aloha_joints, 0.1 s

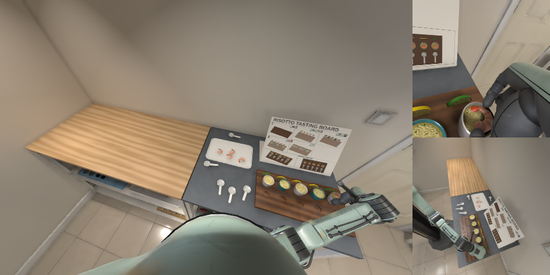R joints 57 35 73 13 -72 -3, 526 -564 59, 13 11 -99, 63 -77 0, 24, tips 22 26 129, 22 85 131, 8 53 79, -13 51 69. Torso joints 687. Base. Camera 106 21 787, 66 18 -73, 26 -96 0
[1.003, 0.611, 1.277, 0.218, -1.260, -0.061, 0.21, 0.022, 0.026, 0.129, 0.022, 0.085, 0.131, 0.008, 0.053, 0.079, -0.013, 0.051, 0.069, 0.687, 0.000, 0.000, 0.000]

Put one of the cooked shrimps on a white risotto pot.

[0.999, 0.606, 1.308, 0.241, -1.293, -0.093, 0.21, 0.022, 0.026, 0.128, 0.022, 0.086, 0.131, 0.008, 0.053, 0.085, -0.013, 0.049, 0.076, 0.687, 0.000, 0.000, 0.000]
